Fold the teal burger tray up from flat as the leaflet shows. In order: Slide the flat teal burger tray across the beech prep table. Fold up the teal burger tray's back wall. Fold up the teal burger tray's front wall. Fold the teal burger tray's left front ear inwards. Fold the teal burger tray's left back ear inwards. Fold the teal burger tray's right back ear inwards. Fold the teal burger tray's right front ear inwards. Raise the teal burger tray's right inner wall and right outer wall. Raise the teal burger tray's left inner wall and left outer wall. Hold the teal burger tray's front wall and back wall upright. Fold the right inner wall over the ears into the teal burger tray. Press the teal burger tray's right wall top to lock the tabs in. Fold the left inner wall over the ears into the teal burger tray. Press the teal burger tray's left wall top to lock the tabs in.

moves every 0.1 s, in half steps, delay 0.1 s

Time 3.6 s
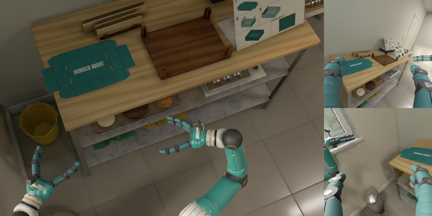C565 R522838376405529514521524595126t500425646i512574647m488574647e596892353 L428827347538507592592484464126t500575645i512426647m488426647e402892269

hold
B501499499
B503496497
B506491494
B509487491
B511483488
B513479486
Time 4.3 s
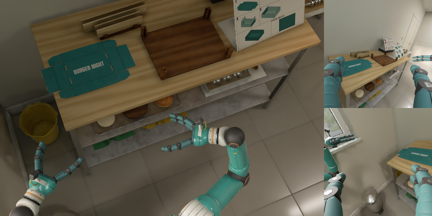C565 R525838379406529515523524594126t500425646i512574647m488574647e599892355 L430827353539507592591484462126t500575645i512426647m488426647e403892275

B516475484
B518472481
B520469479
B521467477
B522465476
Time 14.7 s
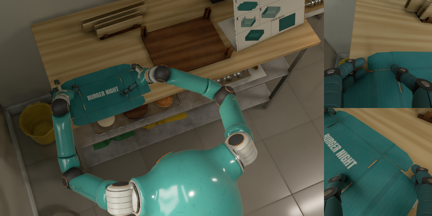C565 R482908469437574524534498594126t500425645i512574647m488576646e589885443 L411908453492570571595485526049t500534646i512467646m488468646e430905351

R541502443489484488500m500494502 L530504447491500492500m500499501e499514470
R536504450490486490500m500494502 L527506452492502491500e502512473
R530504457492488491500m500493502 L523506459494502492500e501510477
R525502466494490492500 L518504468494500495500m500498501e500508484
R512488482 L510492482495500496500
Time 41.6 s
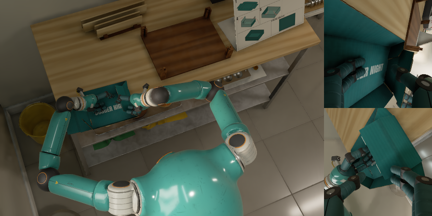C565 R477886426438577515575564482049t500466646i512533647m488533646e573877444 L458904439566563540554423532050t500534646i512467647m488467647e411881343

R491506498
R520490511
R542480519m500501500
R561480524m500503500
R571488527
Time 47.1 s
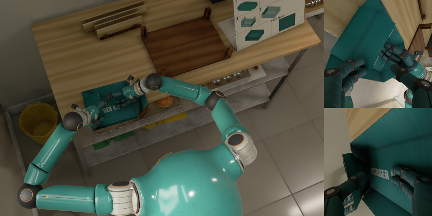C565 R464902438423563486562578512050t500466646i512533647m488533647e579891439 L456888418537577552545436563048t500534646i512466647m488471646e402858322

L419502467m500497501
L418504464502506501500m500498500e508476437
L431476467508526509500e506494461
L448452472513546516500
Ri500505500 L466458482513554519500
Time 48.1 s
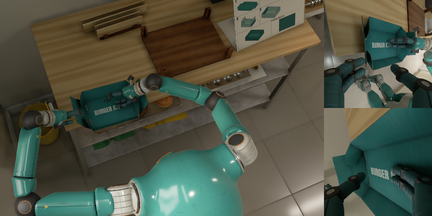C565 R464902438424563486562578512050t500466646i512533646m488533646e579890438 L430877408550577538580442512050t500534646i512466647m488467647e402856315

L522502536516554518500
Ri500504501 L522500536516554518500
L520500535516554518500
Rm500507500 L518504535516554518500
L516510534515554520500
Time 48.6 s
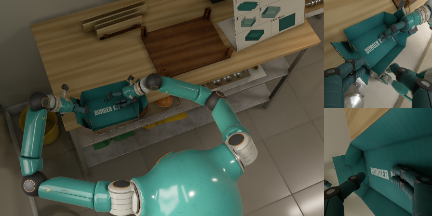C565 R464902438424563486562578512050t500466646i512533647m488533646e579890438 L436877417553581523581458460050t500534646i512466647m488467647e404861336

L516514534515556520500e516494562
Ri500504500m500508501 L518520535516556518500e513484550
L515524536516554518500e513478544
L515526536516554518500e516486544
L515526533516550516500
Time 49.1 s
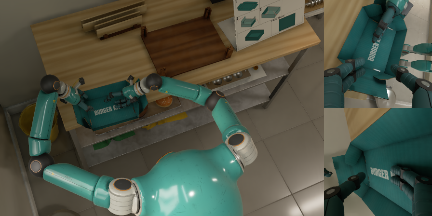C565 R464902438424563486562578512050t500466646i512533647m488533647e579891439 L440882425547588509554480418050t500534646i512466647m488467647e408859352

L509516520510528510500
hold
hold
L497502500500500500500
hold
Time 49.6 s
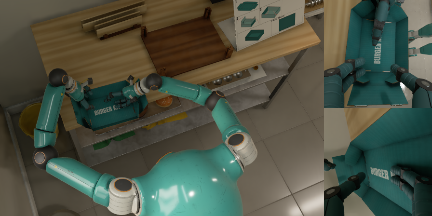C565 R464902438424563486562578512050t500466646i512533647m488533647e579891439 L442885430541591505535490407050t500534646i512466647m488467647e410858358

hold
Lt500501500m500499500
Lt500513501i500488501m500487501
Lt500538498i500467499m500467499
Lt500556488i500446491m500446491
Lt500555479i500447484m500447484
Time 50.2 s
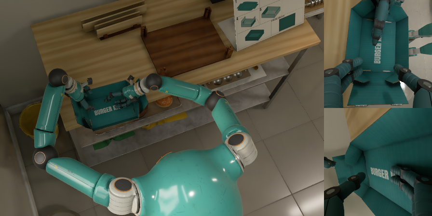C565 R464902438424563486562578512049t500466646i512533647m488533647e579891439 L442885430541591505534490407074t500547647i512456648m488455648e410858358

Rm500507501 Li500463483m500463483
Li500479487m500479487
Lt500508494
Lt500506494i500495496m500495496
hold
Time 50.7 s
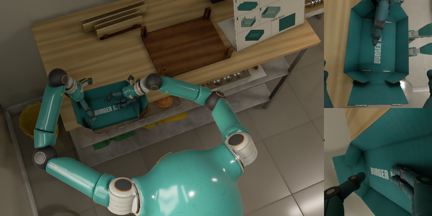C565 R464902438424563486562578512049t500466646i512533647m488533647e579891439 L442885430541591505534490407126t500600628i512399630m488399630e410858358

Rm500507500 L514514509
L541540523
L557558531
L563562534
L549560525
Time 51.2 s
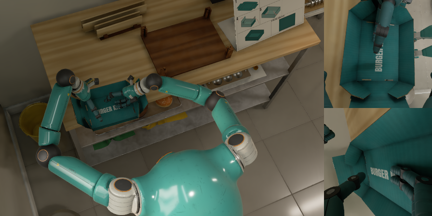C565 R464902438424563486562578512049t500466646i512533647m488533647e579891439 L448891433541591505534489407126t500602626i512399629m488400630e413862362

L524554509
L509536489
L509510474
L510494466503500500500
L511496465504500501500m500498499
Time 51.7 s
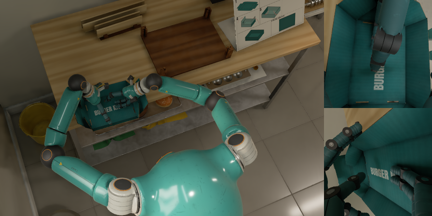C565 R464902438424563486562578512049t500466646i512533647m488533647e579891439 L457903434541591505534490407126t500602626i512399630m488399630e414868362

L507506472510500503500
L504520485521500507500m500499499
Rm500508500 L499522504519500505500
L491516524506500502500
L490510528m500501501
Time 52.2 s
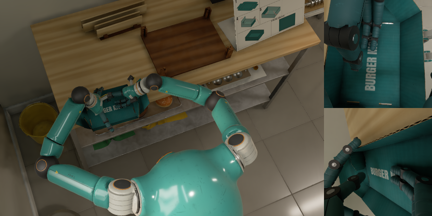C565 R464902438424563486562578512049t500466646i512533647m488533647e579891439 L458905429537591517534504406126t500602626i512399630m488397628e410870353

L494504516
hold
L500502503
hold
R506498502t500505500i500493500m500494500 Li500510505m500511506
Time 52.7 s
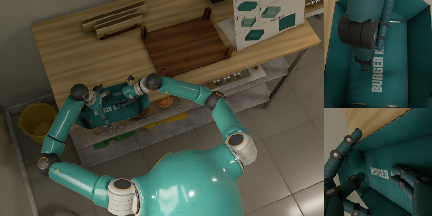C565 R464902438424563486562578512049t500466646i512533647m488533647e579891439 L457906432537591516534503406126t500602625i512399630m488397628e411871355

R516474506i500490500m500491500 L499500502i500513508m500514509
R524450509t500505500i500495500m500490500 L500498500i500513508m500499500
R526438509t500505500i500495500m500495500 L501500498498500499500i500512509m500494496
R528442510t500501500i500499500m500499500 Lt500498502i500500499m500503502
R531444513t500505499i500495499m500498499 L500500500t500494504i500500499m500510505
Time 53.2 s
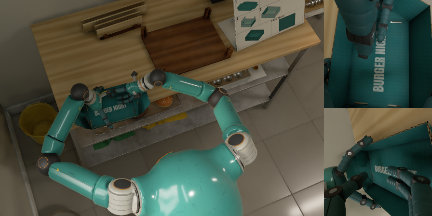C565 R469893440424563486562578512037t500472646i512526647m488525647e582887441 L457906433537591516534503406126t500602625i512411637m488400631e411871355

R528448513t500503500i500498500m500498500 L500498500t500494505m500510506
R520454514503500497500t500505499i500497499m500497499 Lt500494504i500504502
R513458513505500494500t500501500i500500501m500499500 L495498506t500495504i500505503m500504502
R513460513505500494500 L489498517i500506503m500504502
R514464514505500494500 L484498526t500496503i500505503m500505502
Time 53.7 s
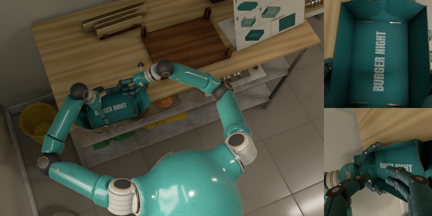C565 R475880443425565487564576513029t500477645i512523646m488522646e585878445 L457905433537591516534502406126t500596630i512413638m488409636e412870356

R514470517504500495500 L483500527m500505503
R514474517504500495500i500500499 L480498528t500497503i500504503m500505503
R514478517505500494500 L480498528t500497503i500504503m500504503
R514484517505500494500 L481498526t500495503i500505503m500505503
R517492517505500494500 L481500526t500494504i500506503m500506503
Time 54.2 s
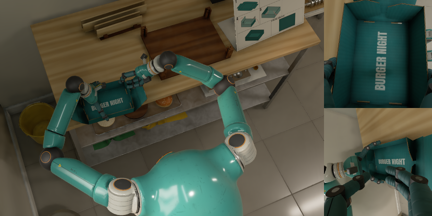C565 R479872447428569490567573516030t500476645i512523647m488523646e585870448 L452905440538591516534502406126t500594632i512418641m488415639e414869361

R518496520505500494500 L483500527t500494504i500506503m500506503
R519500521506500492500 L481500529i500505502
R521506522508500491500 L480500528t500496502i500505502m500504502
R522508523508500491500 L483500527t500493505i500508504m500508504
R524508525508500491500 L488500521t500488507i500513506m500511506
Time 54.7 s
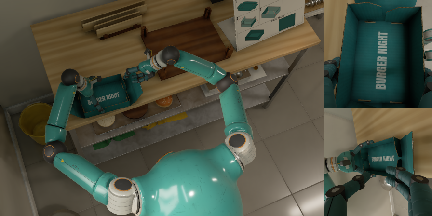C565 R485871453433574495572566521030t500476645i512523646m488523646e587866449 L446904448538591516534502406126t500588636i512424644m488422642e417867367

R524510525508500491500 L494500511t500490506m500512505
R522512526508500491500 Lt500490506i500510505m500510505
R522514526508500491500e508500499 Lm500510504
R521516525506500492500 Li500510503
R519516524506500492500 L500506500m500511504
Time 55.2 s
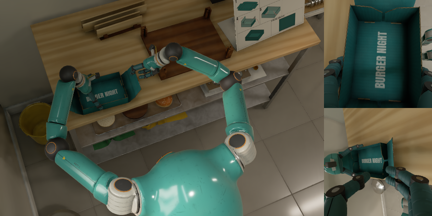C565 R491874460440580500577558525030t500476645i512523646m488523646e591864449 L445904451537591516534503406126t500586639i512428648m488427646e418866369

R518516522508500491500 Lt500490505i500509502
R513518521506500492500
R512522520506500492500
R512526517506500492500
R510528516505500494500 Lt500488506i500506503m500512504
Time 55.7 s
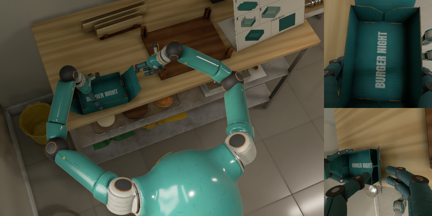C565 R496879466446584505581550529030t500476645i512523646m488523646e593864449 L445904451537591516534503406126t500587638i512430648m488428647e418866369

R510532516505500494500
R507526511504500495500
R503512505
hold
R499500502
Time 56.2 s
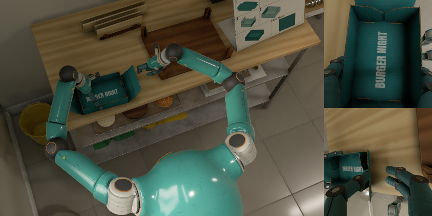C565 R498885469450586509583546531030t500476645i512523646m488523646e594866449 L445904451537591516534503406126t500587638i512428648m488428647e418866369

hold
R503520497
R508554491
R499554486
R474520484
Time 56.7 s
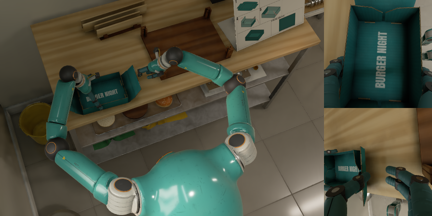C565 R499891468450586509584546531030t500476645i512523646m488523646e596869448 L445904451537591516534503406126t500587638i512428648m488428647e418866369

R454490483
R450486482
R453498482501502506500
R454512483500504518500
R456518484502504520500
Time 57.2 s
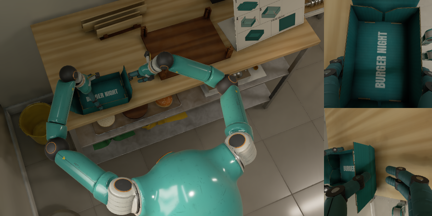C565 R487892463447584509582549530030t500476645i512523646m488523646e588870448 L445904451537591516534503406126t500587638i512428648m488428647e418866369

R460512485507506514500
R463506485512506505500
R463508485515506494500t500499501
R467512486517506483500t500497502
R475518490521506471500t500496502
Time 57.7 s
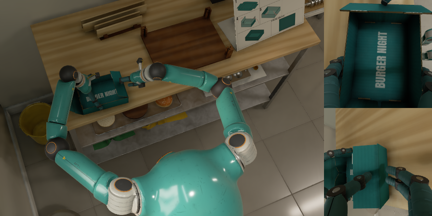C565 R477895459444580520581550530027t500479645i512523646m488523646e582874446 L445904451537591516534503406126t500587638i512428648m488428647e418866369

R484524494524504465500t500496501
R493528499522504464500
R497530500521502462500
R498530499521502462500
R498528499518500463500
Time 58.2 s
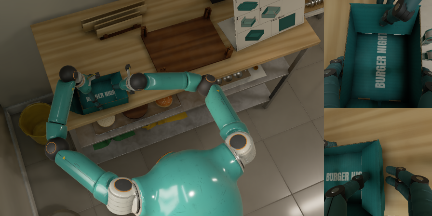C565 R475902458472588539593514534032t500474646i512523646m488523646e566866445 L445904451537591516534503406126t500587638i512428648m488428647e418866369

R499522502514500465500
R500512503509502474500t500501500
Rt500502500
R502502501501500496500
Rt500502500
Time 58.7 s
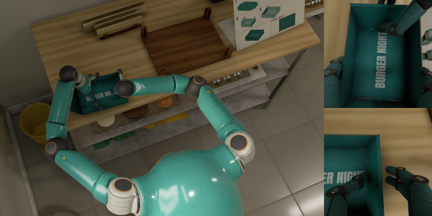C565 R475906458492588547594490534032t500474646i512523646m488523646e554862441 L445904451537591516534503406126t500587638i512428648m488428647e418866369

Rt500502499
Ri500496500m500496500
hold
Rt500501500 Lt500489506i500506502
Ri500496501m500496501
Ri500496501m500496501
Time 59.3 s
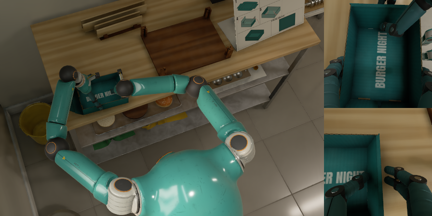C565 R475906458493588547593489534028t500474646i512520646m488519646e553862441 L445904451537591516534503406126t500587638i512428648m488428647e418866369

Ri500495500m500496500
Rt500501500i500494500m500494500
Ri500494500m500494500
Ri500494500m500495500
Ri500494500m500494500
